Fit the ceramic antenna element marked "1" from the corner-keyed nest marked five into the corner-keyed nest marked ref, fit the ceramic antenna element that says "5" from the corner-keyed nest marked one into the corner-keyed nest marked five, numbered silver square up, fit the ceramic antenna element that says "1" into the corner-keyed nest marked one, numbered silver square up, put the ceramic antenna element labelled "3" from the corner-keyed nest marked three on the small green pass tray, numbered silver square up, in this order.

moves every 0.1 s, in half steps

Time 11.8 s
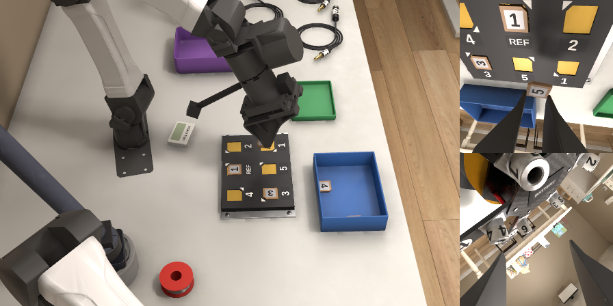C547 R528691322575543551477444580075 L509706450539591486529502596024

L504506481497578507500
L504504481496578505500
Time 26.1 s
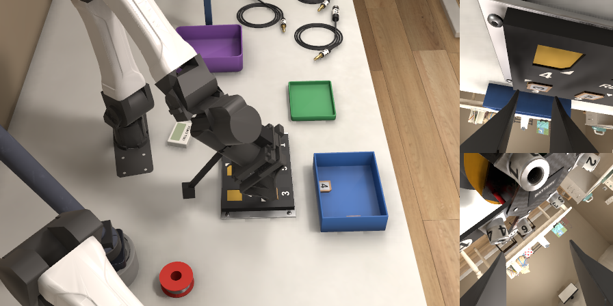C547 R528691322575543551478444580075 L511714430570572503501495600040

L496522501
L496516498
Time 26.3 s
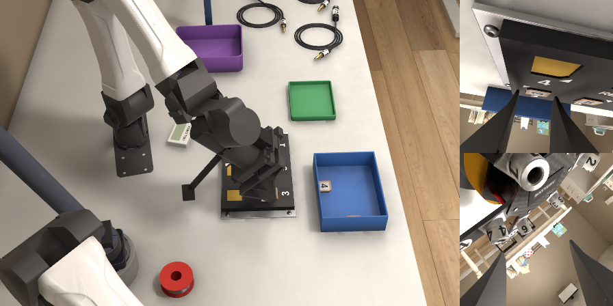C547 R528691322575543551478444580075 L511715430570572503501495600040

L496512498501502502500
L496512501501502502479
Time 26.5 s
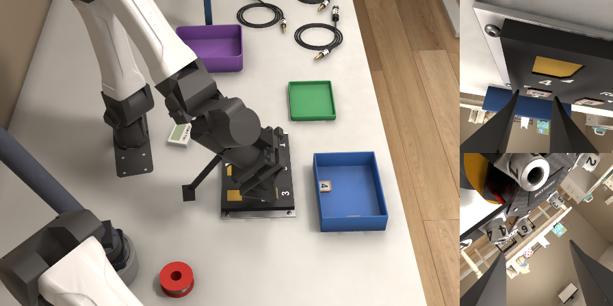C547 R528691322575543551477444580075 L511715430570571502501495600040

L497510502
hold
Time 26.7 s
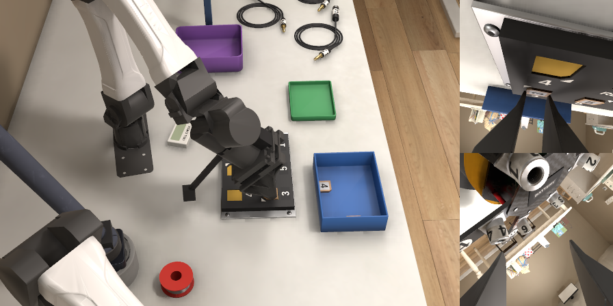C547 R528691322575543551478444580075 L512715430570571503501495600024

hold
hold
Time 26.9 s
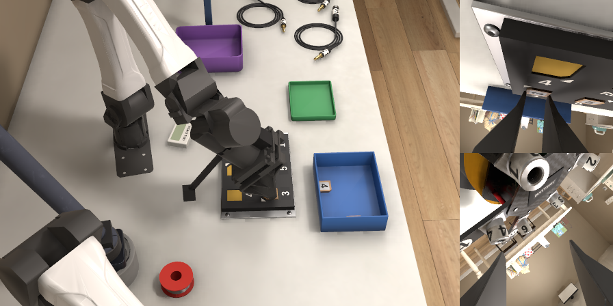C547 R528691322575543551478444580075 L512715430570571502501495600024

L496510501501502504492
hold
hold
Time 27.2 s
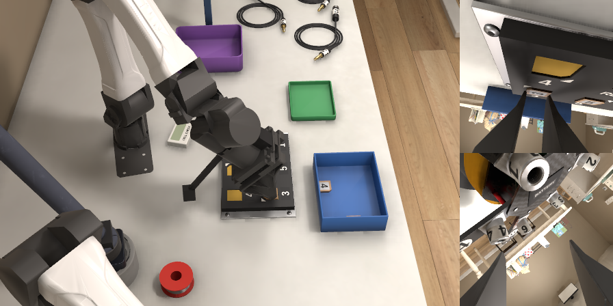C547 R528691322575543551478444580075 L512715430570571503501495600024

L498478497498502501500
L501446497497502499500
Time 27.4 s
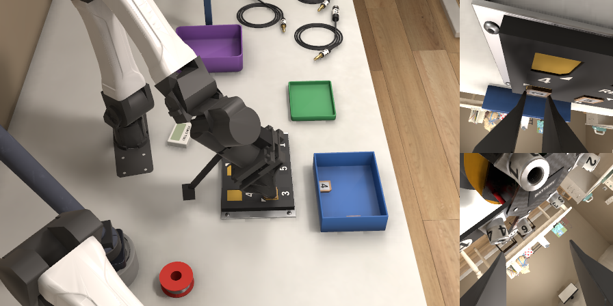C547 R528691322575543551478444580075 L511714430570571503501495600024

L511422519497498499500
L523420547496496498500
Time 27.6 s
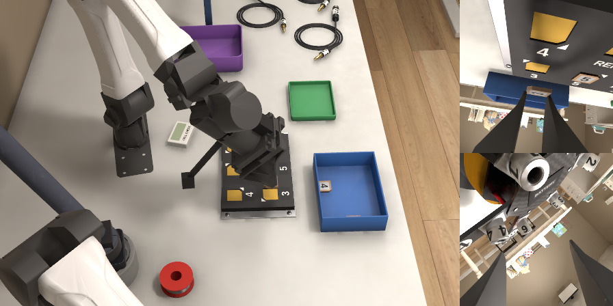C547 R528691322575543551478444580075 L512707433570572504500495600024

L536444582496492498500
L540470601497492499500
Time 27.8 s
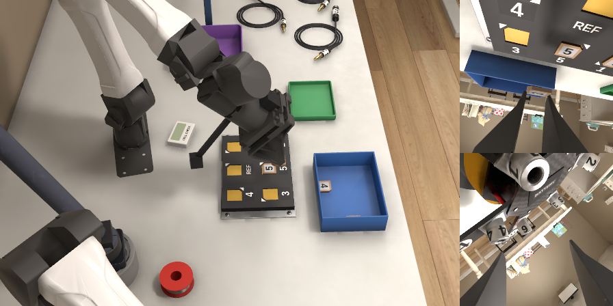C547 R528691322575543551478444580075 L516703442570571505496496600024

L546480607499490498500
L549478604498490497500
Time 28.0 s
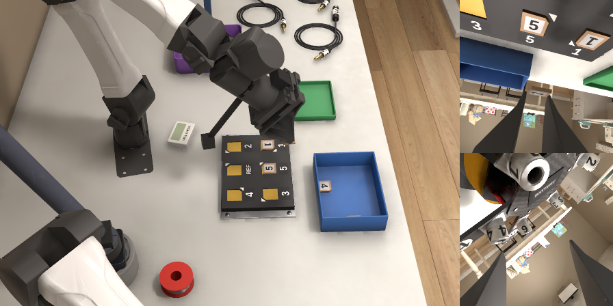C547 R528691322575543551477444580075 L521701453570571508492496600024

L548488605499490498500
L550494609499490498500
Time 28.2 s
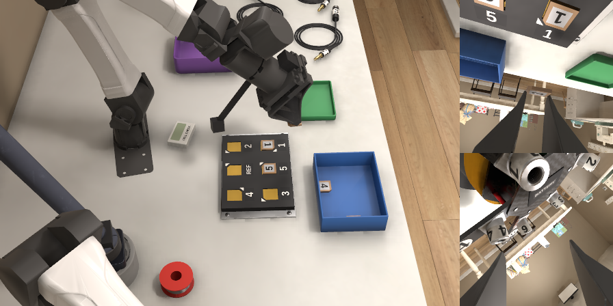C547 R528691322575543551477444580075 L524701463568572511488496599024

L555500608498492497500
L555502605498492497500
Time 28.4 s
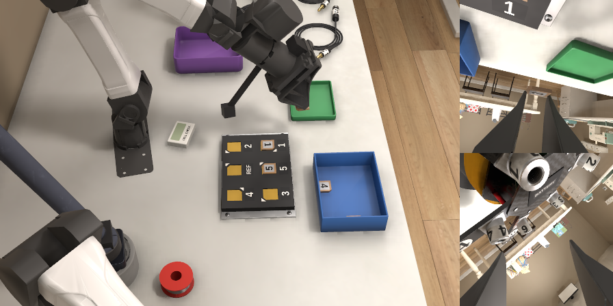C547 R528691322575543551478444580075 L528702474568572513484496599024

L551506603498490497500
L544512593498492497500
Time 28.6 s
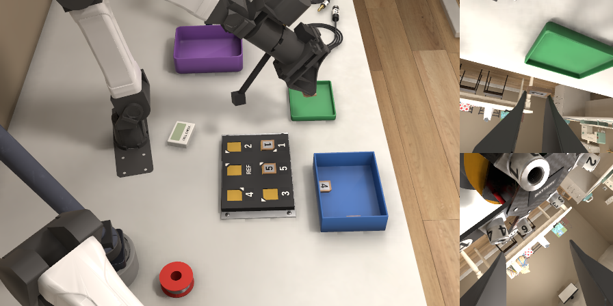C547 R528691322575543551477444580075 L532703484567572516480497598024

L528532566499494498500
L514550539498498501500
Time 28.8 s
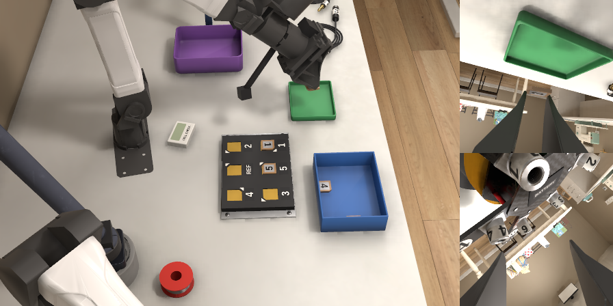C547 R528691322575543551478444580075 L534707490567573517478497597024

L505550521
L498542508
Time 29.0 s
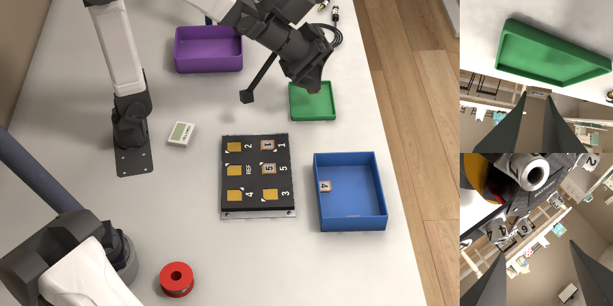C547 R528691322575543551478444580075 L535711492567572517478498597024

L497528502
hold
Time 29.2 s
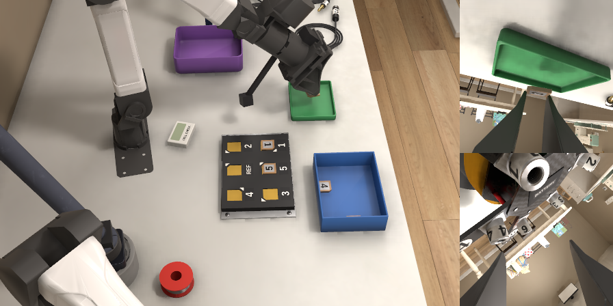C547 R528691322575543551478444580075 L534712492567573517478498597024

hold
hold
L500518500
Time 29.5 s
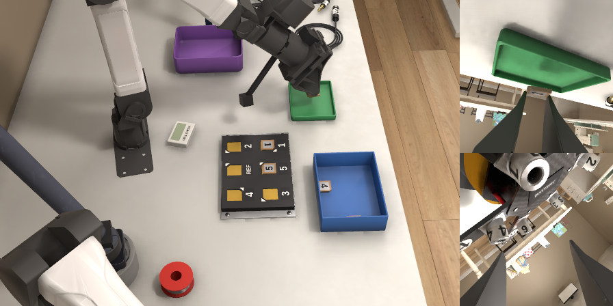C547 R528691322575543551478444580075 L534712492567573517478498597024

L500526500
L497532499
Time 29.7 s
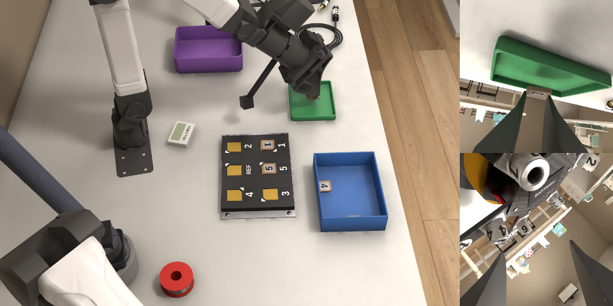C547 R528691322575543551478444580075 L534715492566573517478498597024

L497530499
L498528501
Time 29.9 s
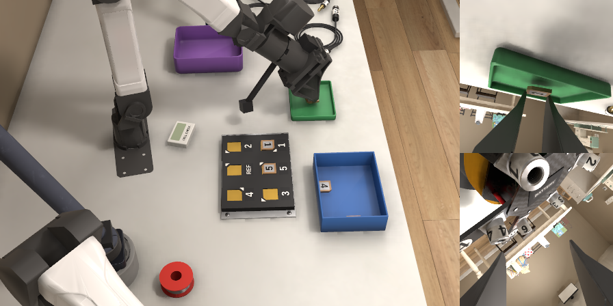C547 R528691322575543551478444580075 L534717492566573517478498597024

L498526501
L497522502
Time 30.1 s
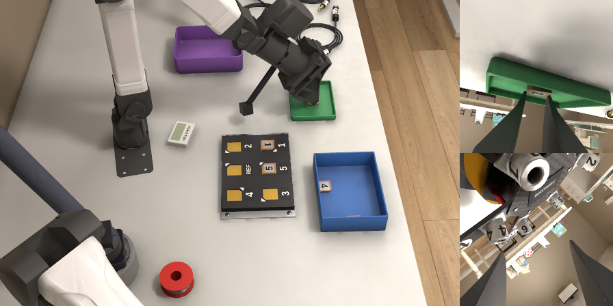C547 R528691322575543551478444580075 L534719492567573517478498597024

L498516501
L496516501
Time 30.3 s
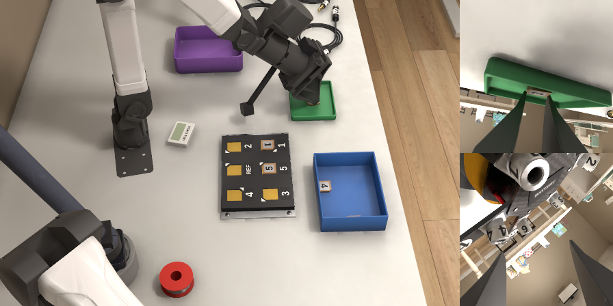C547 R528691322575543551478444580075 L535719492567572517478498597024

hold
hold
L492516498499502503516
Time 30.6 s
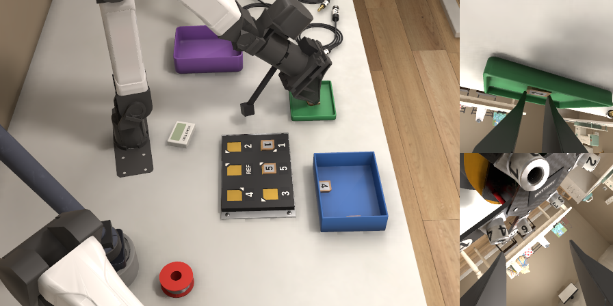C547 R528691322575543551478444580075 L535719492568572517478498597024

hold
hold
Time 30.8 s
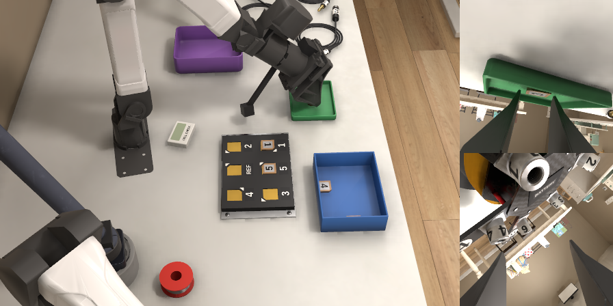C547 R528691322575543551478444580075 L535719492568571517478497597040

hold
L494508499
L502482499500502500500
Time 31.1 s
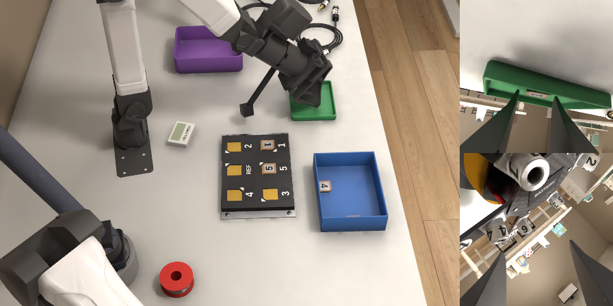C547 R528691322575543551478444580075 L535719492568571517478497598040

L505454497
L492424496501500497500
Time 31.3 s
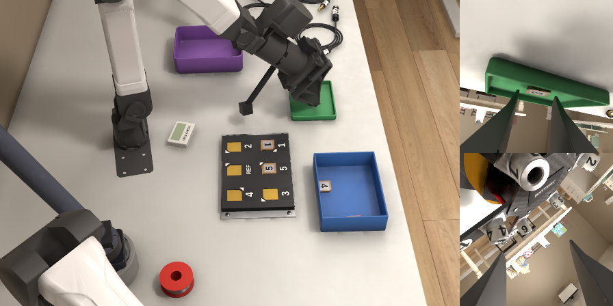C547 R528691322575543551478444580075 L534717492566573517478497598040

L473406492
L450416488
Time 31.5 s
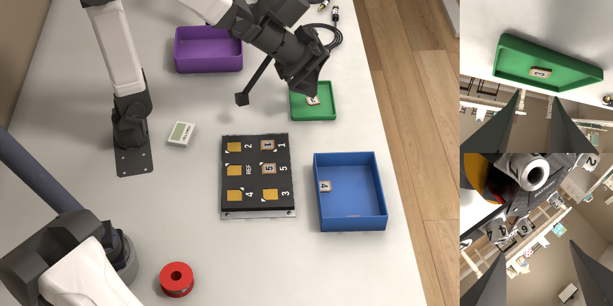C547 R528691322575543551478444580075 L531709491567572517478497598040

L438436484500500500500
L447448486500500500500
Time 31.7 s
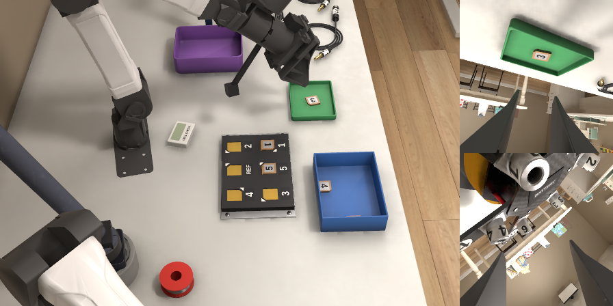C547 R528691322575543551478444580075 L527702490569571517478497598040

L457454491
L472466495500500500500
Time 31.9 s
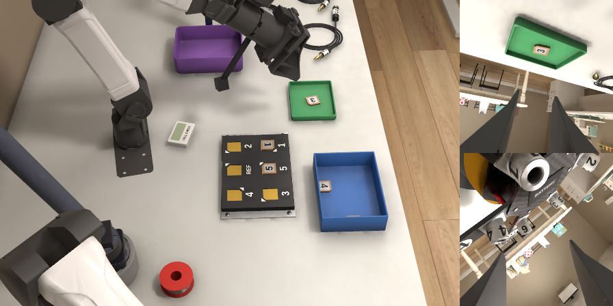C547 R528691322575543551477444580075 L523698489569571517478497598040

L482474495
L492480496
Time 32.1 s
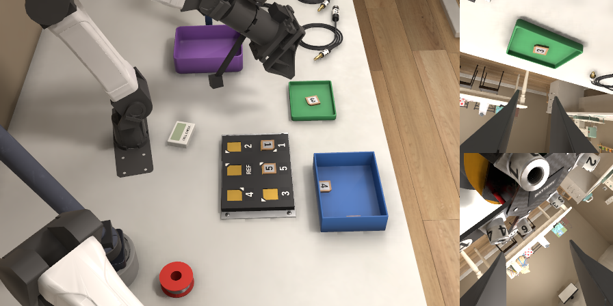C547 R528691322575543551478444580075 L520696488568571517478497598040

hold
hold
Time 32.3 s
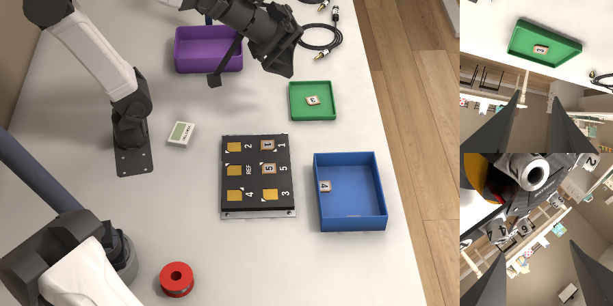C547 R528691322575543551478444580075 L520696488568571517478497598040

hold
hold
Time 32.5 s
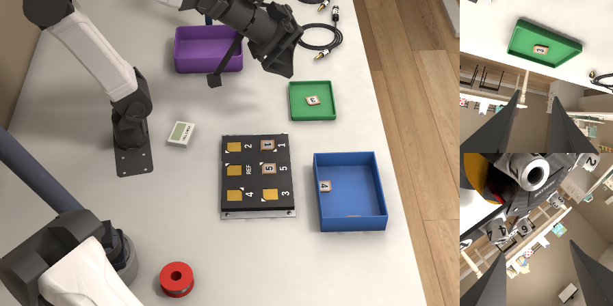C547 R528691322575543551478444580075 L520696488568571517478497598040

hold
hold
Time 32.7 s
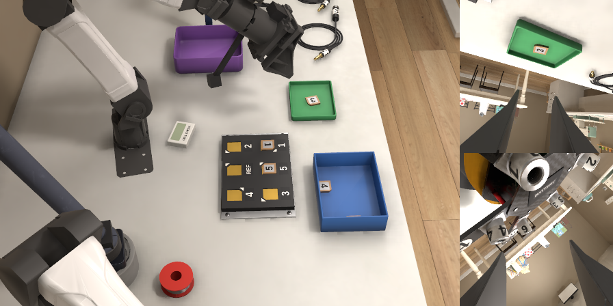C547 R528691322575543551478444580075 L520696488568571517478497598040

hold
hold
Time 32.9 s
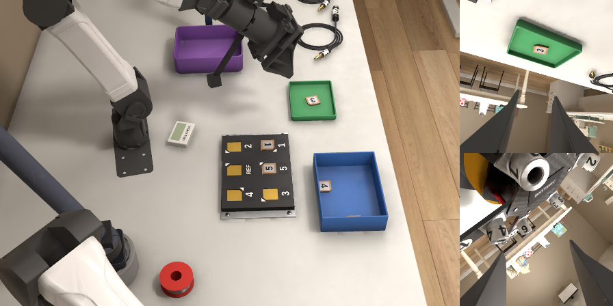C547 R528691322575543551478444580075 L520696488568571517478497598040

done
